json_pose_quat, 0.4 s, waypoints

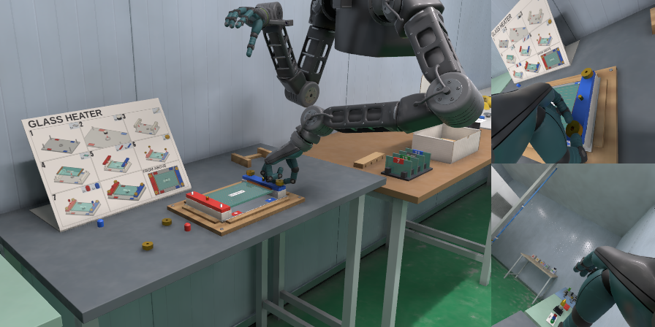R 419 42 449, 46 54 -70, 44 54 71, 96, tips 15 -12 123, 21 106 124, 4 106 125, -13 107 122. L 347 174 50, 0 1 -100, -91 41 1, 10, tips 20 -29 107, 18 -63 108, 6 -43 70, -10 -40 62. Base. Camera 746 1420 546, -22 -92 -31, -97 24 0
{"right": {"position": [0.419, 0.042, 0.449], "rotation": [0.136, 0.312, 0.868, 0.361], "gripper": 0.096, "thumb": [0.015, -0.012, 0.123], "index": [0.021, 0.106, 0.124], "middle": [0.004, 0.106, 0.125], "ring": [-0.013, 0.107, 0.122]}, "left": {"position": [0.347, 0.174, 0.050], "rotation": [0.000, -0.543, 0.840, 0.004], "gripper": 0.010, "thumb": [0.020, -0.029, 0.107], "index": [0.018, -0.063, 0.108], "middle": [0.006, -0.043, 0.070], "ring": [-0.010, -0.040, 0.062]}, "base": [0.000, 0.000, 0.000]}

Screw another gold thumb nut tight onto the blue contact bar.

{"right": {"position": [0.420, 0.041, 0.449]}, "left": {"position": [0.349, 0.172, 0.049], "rotation": [-0.005, -0.332, 0.943, 0.003], "gripper": 0.000, "thumb": [0.020, -0.053, 0.093], "index": [0.022, -0.042, 0.094], "middle": [0.006, -0.043, 0.066], "ring": [-0.010, -0.041, 0.058]}}
